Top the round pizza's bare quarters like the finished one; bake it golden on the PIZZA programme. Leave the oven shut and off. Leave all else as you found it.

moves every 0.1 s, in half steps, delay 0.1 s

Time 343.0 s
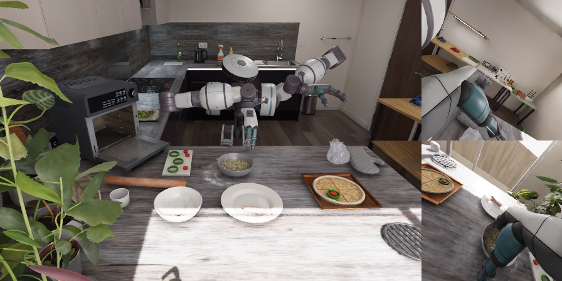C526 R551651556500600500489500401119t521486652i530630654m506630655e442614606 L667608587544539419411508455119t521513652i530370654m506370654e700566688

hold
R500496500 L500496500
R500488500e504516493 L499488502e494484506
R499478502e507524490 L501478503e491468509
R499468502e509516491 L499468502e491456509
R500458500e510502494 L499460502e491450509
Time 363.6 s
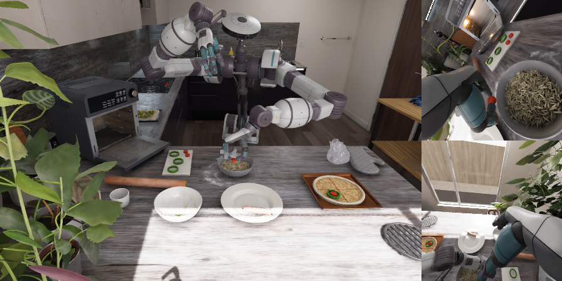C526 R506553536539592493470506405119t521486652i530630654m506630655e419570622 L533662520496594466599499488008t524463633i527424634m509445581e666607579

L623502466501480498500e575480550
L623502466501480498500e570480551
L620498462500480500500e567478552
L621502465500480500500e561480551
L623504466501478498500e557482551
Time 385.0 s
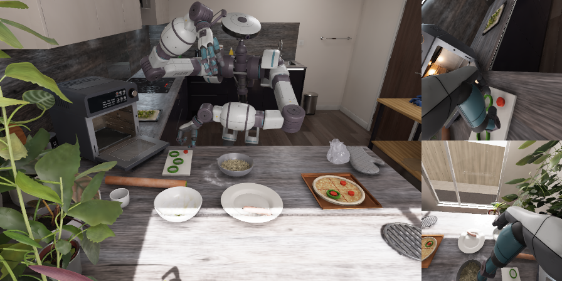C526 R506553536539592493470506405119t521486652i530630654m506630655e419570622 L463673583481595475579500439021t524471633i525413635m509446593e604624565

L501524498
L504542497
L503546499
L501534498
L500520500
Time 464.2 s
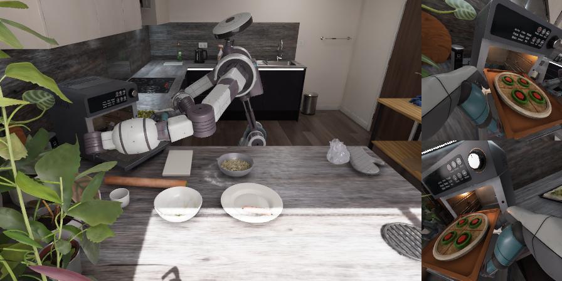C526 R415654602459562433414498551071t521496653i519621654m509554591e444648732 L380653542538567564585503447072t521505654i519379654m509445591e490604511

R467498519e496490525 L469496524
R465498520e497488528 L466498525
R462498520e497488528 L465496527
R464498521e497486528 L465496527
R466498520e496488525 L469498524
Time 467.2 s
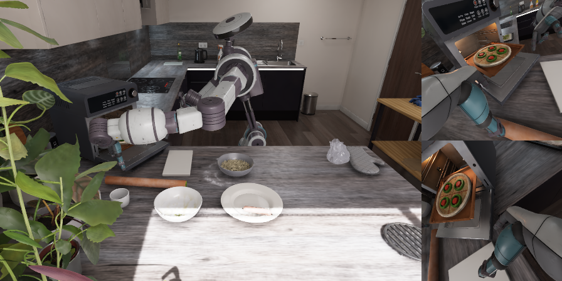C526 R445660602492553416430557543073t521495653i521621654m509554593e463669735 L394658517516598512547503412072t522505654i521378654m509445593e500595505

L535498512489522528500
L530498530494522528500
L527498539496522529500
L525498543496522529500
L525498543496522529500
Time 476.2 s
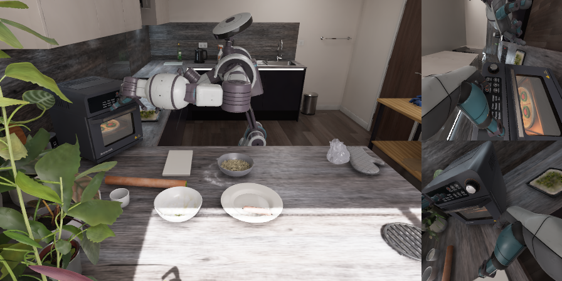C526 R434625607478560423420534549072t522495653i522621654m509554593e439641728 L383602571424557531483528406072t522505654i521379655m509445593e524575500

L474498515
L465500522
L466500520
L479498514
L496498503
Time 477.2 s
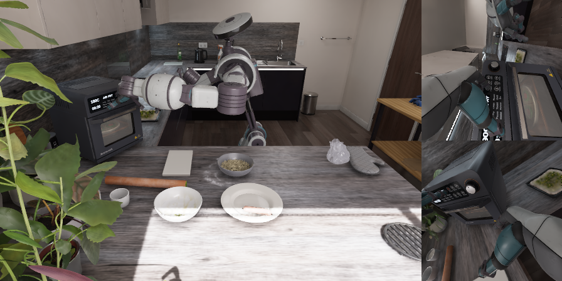C526 R434625608478560423420534549072t522495653i522621654m509554593e439641728 L379601573424557531483528406072t522505654i521379655m509445593e520577501

hold
L506502510
L514500521
L516498525
L513498523
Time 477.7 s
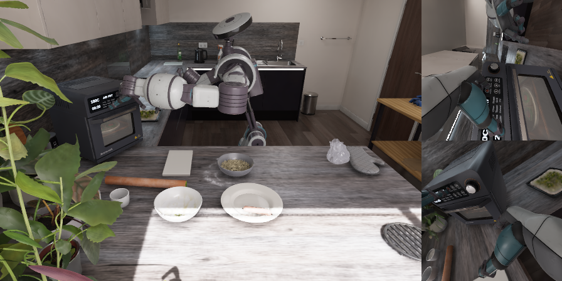C526 R434625607478560423420534549072t522495653i522621654m509554593e439641728 L381602576424557531483528406072t522505654i521379655m509445593e521576500

L495500522
L476502519
L475502512
L492502502
L510500494
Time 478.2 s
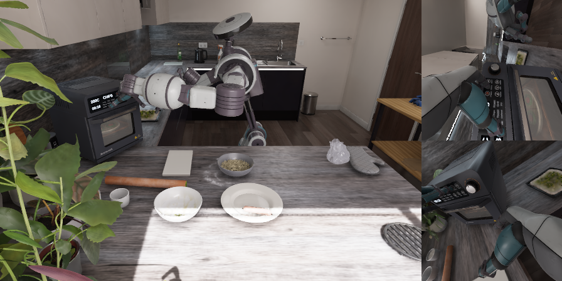C526 R434625607478560423420534549072t522495653i522621654m509554593e439641727 L379601580424557532482528406072t522505654i522378655m509445593e518579501

L520500488
L505500498
L483502511
L478502511
L490502501
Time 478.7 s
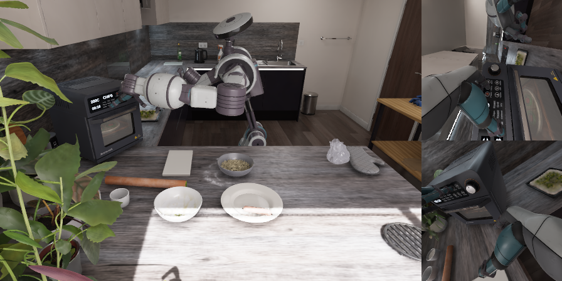C526 R434625607478560423420534549072t522495653i522621654m509554593e440641728 L380601580424557531482528406072t522505654i522379655m509445593e519578501

L508502493500498500500
L520500488
L506498497
L485500510
L480502512
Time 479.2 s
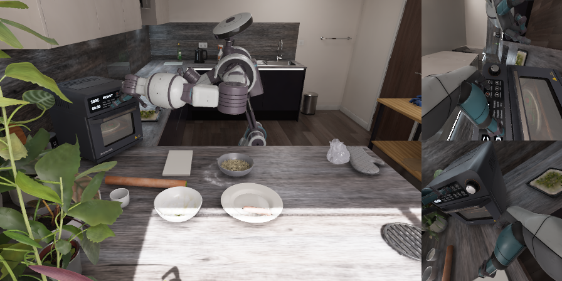C526 R434625608478560423420534549072t522495653i522621654m509554593e439640728 L381601579424557531483528406072t522505654i521378655m509445593e521577501

L489502503
L508500493
L525496488
L532474495
L533450506
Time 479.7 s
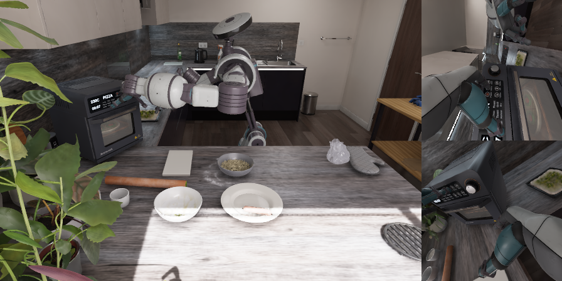C526 R434625607478560423420534549072t522495653i522621654m509554593e439641728 L382601579424557531483528406072t522505654i521378655m509445593e521576501

L529440513
L525448513
L514470508
L504488502
hold
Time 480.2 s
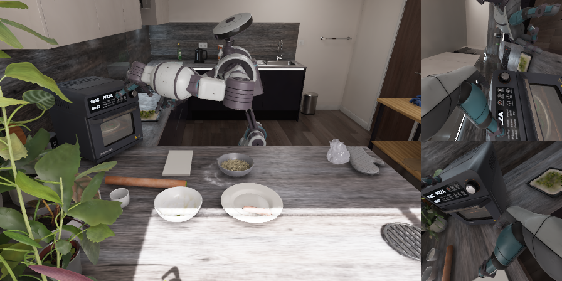C526 R434625607478560423420534549072t522495653i522621654m509554593e440641728 L388589581424557531483528406072t522505654i521378655m509445593e527572500

hold
L495526504
L489550508
L486562509
L485554508
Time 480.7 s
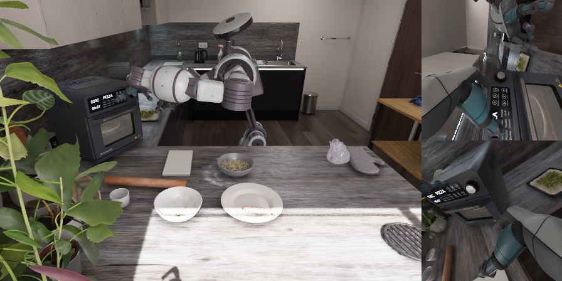C526 R434625607478560423420534549072t522495653i522621654m509554593e439641728 L386597582424557531483528406072t522505654i521378655m509445593e525574500

L479534514
L472510519
L479500514
L494498503
L510500494
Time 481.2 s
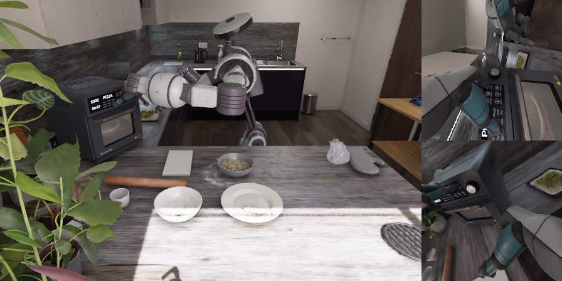C526 R434625607478560423420534549072t522495653i522621654m509554593e439640727 L382601585424557532482529406072t522505654i522379655m509445593e519577501

L524498485
L531486489
L534472496
L539458503
L541452504
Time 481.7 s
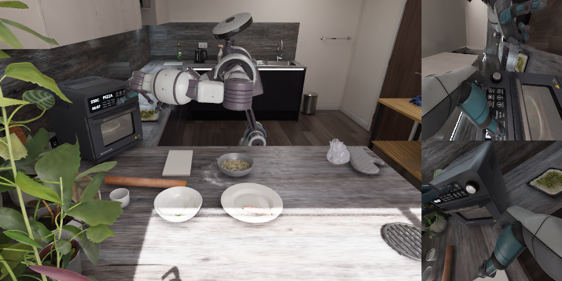C526 R434625607479560423420534549072t522495653i522621654m509554593e439641728 L390596583424557531483528406072t522505654i521379655m509445593e528571500

L536456506
L527468505
L514484503
hold
hold
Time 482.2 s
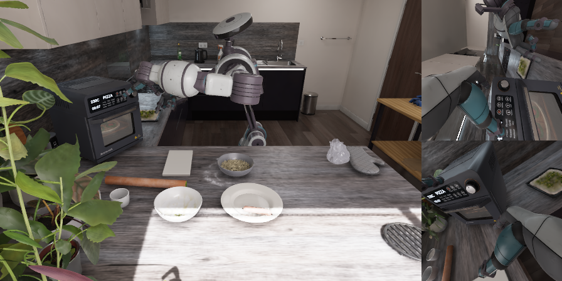C526 R434625607478560423420534549072t522495653i522621654m509554593e440641728 L396589584424557531483528406072t522505654i521379655m509445593e534567501

L498500499
hold
hold
hold
hold
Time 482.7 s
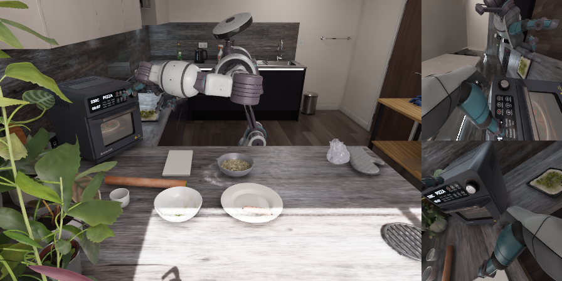C526 R434625607478560423420534549072t522495653i522621654m509554593e439641728 L396589584424557531483528406072t522505654i521379655m509445593e534568501

hold
hold
hold
hold
hold
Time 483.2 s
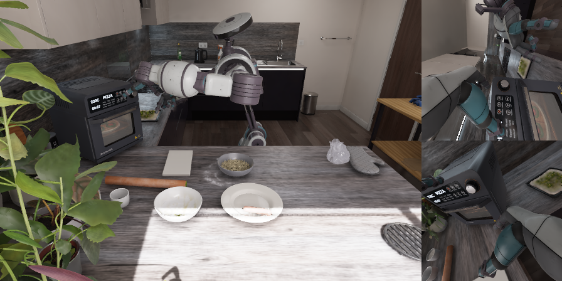C526 R434625607478560423420534549072t522495653i522621654m509554593e439641728 L396589584424557531483528406072t522505654i521379655m509445593e534568501

hold
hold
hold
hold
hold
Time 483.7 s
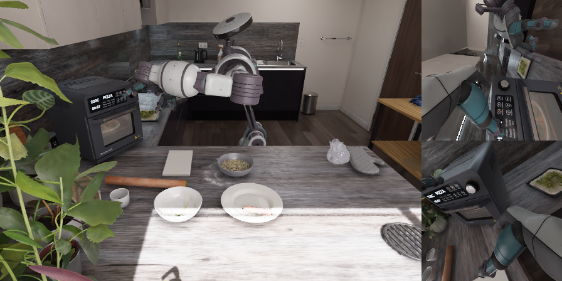C526 R434625607478560423420534549072t522495653i522621654m509554593e439641728 L396589584424557531483528406072t522505654i521379655m509445593e534568501

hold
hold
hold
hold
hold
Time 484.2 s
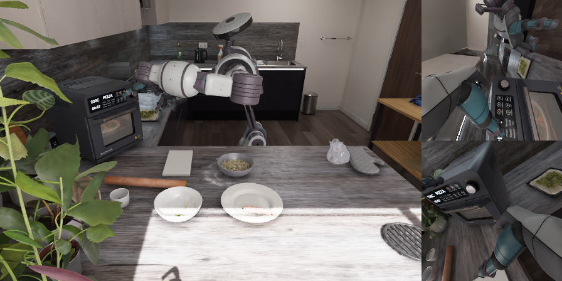C526 R434625607478560423420534549072t522495653i522621654m509554593e439641728 L396589584424557531483528406072t522505654i521379655m509445593e534568501

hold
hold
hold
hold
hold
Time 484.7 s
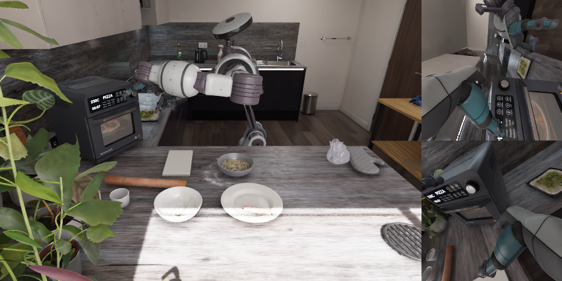C526 R434625607478560423420534549072t522495653i522621654m509554593e439641728 L396589584424557531483528406072t522505654i521379655m509445593e534568501

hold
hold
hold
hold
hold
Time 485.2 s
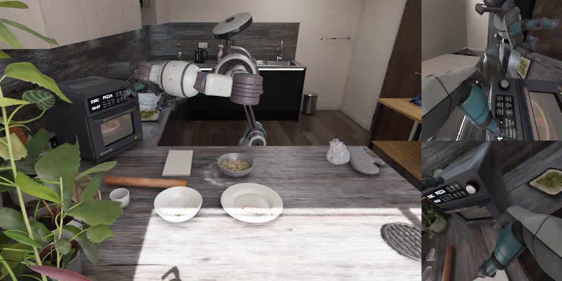C526 R434625607478560423420534549072t522495653i522621654m509554593e439641728 L396589584424557531483528406072t522505654i521379655m509445593e534568501

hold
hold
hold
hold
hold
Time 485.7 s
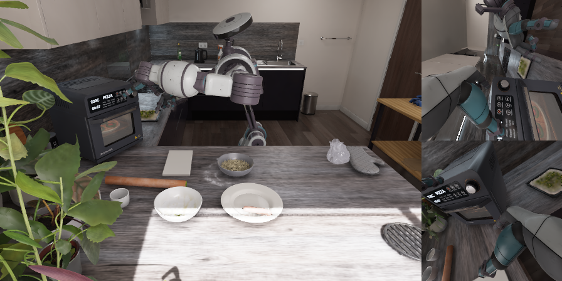C526 R434625607478560423420534549072t522495653i522621654m509554593e439641728 L396589584424557531483528406072t522505654i521379655m509445593e534568501

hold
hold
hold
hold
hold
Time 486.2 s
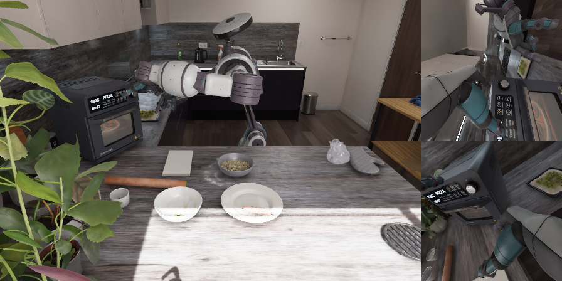C526 R434625607478560423420534549072t522495653i522621654m509554593e439641728 L396589584424557531483528406072t522505654i521379655m509445593e534568501

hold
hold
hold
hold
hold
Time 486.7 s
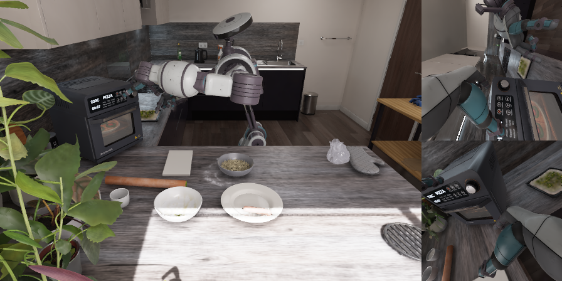C526 R434625607478560423420534549072t522495653i522621654m509554593e439641728 L396589584424557531483528406072t522505654i521379655m509445593e534568501

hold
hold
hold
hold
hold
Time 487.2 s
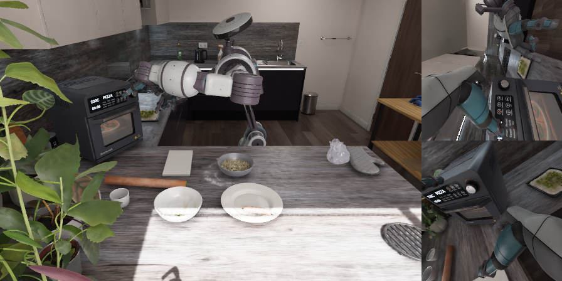C526 R434625607478560423420534549072t522495653i522621654m509554593e439641728 L396589584424557531483528406072t522505654i521379655m509445593e534568501

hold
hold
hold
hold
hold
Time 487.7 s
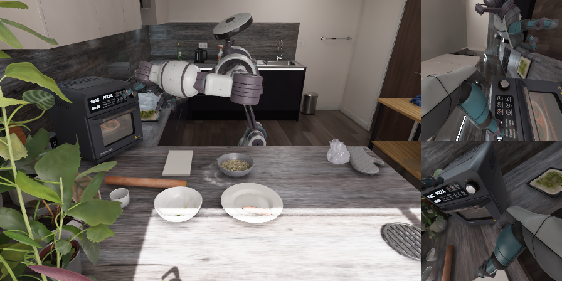C526 R434625607478560423420534549072t522495653i522621654m509554593e439641728 L396589584424557531483528406072t522505654i521379655m509445593e534568501

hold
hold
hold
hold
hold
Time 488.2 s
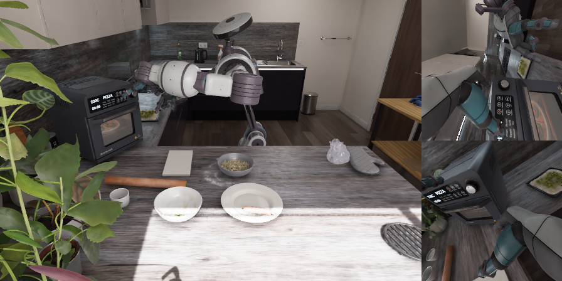C526 R434625607478560423420534549072t522495653i522621654m509554593e439641728 L396589584424557531483528406072t522505654i521379655m509445593e534568501

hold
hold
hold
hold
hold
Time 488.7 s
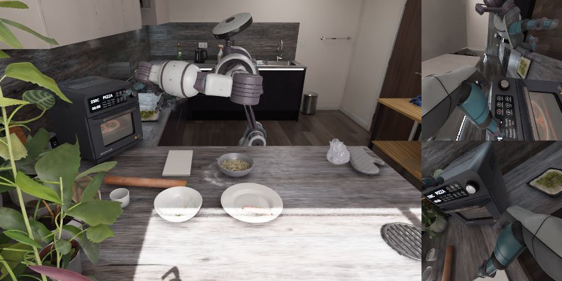C526 R434625607478560423420534549072t522495653i522621654m509554593e439641728 L396589584424557531483528406072t522505654i521379655m509445593e534568501

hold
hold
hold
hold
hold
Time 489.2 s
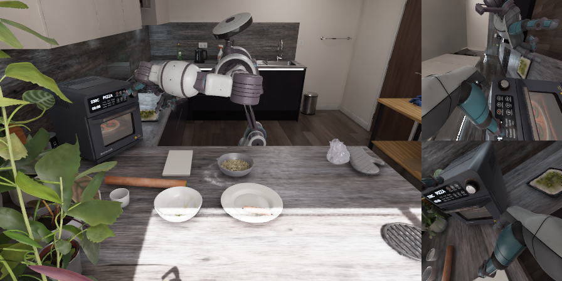C526 R434625607478560423420534549072t522495653i522621654m509554593e439641728 L396589584424557531483528406072t522505654i521379655m509445593e534568501

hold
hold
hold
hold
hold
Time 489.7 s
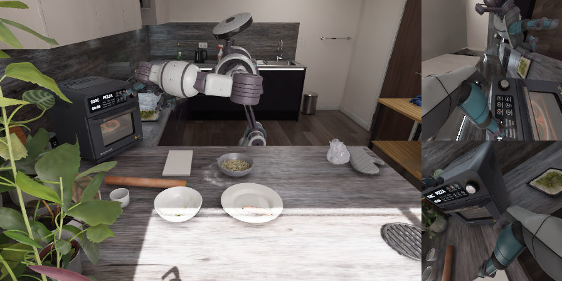C526 R434625607478560423420534549072t522495653i522621654m509554593e439641728 L396589584424557531483528406072t522505654i521379655m509445593e534568501

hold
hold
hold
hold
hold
